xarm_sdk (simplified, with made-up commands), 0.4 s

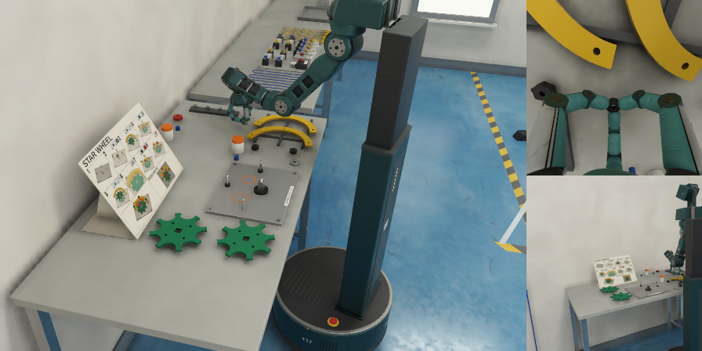R 539 -100 28, 1 0 -100, 10 100 0, 14, tips 0 -17 136, 14 8 136, -12 7 136. Base. Camera -468 1558 1053, 39 -73 -56, -87 -49 2
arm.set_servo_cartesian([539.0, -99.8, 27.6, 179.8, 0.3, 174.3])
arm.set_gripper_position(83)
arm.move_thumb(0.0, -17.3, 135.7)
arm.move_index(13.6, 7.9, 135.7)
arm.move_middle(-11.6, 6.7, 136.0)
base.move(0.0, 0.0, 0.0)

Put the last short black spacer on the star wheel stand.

arm.set_servo_cartesian([549.6, -0.3, 44.2, 180.2, 0.4, 187.7])
arm.set_gripper_position(0)
arm.move_thumb(0.0, -12.8, 132.5)
arm.move_index(6.4, 3.3, 130.3)
arm.move_middle(-4.0, 1.9, 129.7)
